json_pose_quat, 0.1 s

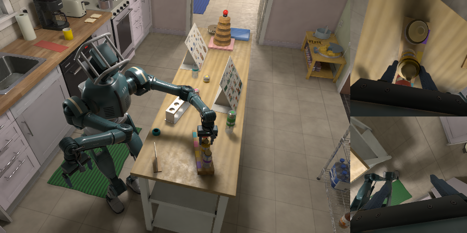R 349 -395 254, 0 -1 -100, 16 -99 1, 110. L 579 266 141, 0 0 -100, -70 -71 0, 54. Base. Camera 1183 -608 1297, -52 53 -67, 72 70 0
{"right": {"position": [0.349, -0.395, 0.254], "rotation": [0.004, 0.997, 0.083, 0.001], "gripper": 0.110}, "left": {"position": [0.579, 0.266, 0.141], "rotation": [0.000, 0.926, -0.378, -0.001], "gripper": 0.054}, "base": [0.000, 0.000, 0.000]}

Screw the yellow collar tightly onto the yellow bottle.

{"left": {"position": [0.579, 0.266, 0.139], "rotation": [0.000, 0.930, -0.368, -0.001], "gripper": 0.044}}
